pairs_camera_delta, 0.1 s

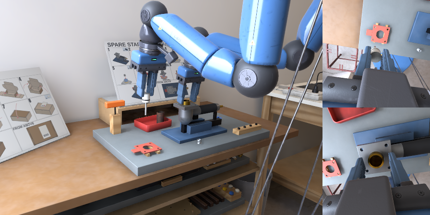R 95 -32 1039, -13 90 41, 83 -13 54, 50. L -48 -49 855, -13 90 42, 83 -13 54, 23. Base. Camera 419, 2 -96 -27

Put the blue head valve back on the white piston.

R: position x=+5 y=-17 z=+1 | L: position x=+10 y=-8 z=+10 rotation rx=+0.0 ry=-0.1 rz=+0.5 grip=-23 | base forward=+0 left=+0 turn_left=+0.0
